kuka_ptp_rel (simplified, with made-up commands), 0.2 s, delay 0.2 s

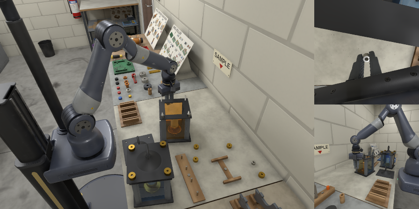R joints -20 40 84 0 56 96, 504 166 951, 0 0 -100, -97 -25 0, 15. Torso joints 535. Base. Camera 257 -685 1652, 16 76 -63, 97 -24 -5

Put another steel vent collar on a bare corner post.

PTP_REL {A1 3.35, A2 -1.75, A3 -4.75, A4 -0.10, A5 6.26, A6 -1.64}
GRIP(0.0)
